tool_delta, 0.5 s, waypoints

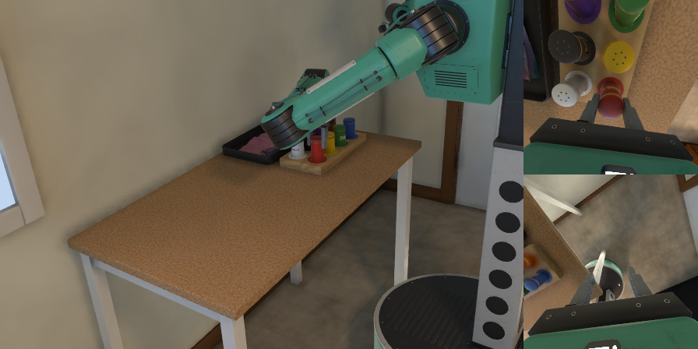R 461 577 2043, 0 100 0, 83 0 56, 61. L 128 690 1663, -2 100 0, 82 2 -58, 42. Base. Camera 779, -3 43 90, 100 8 0

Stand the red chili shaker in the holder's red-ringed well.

R500500500 L500500511501501501495 B500500500
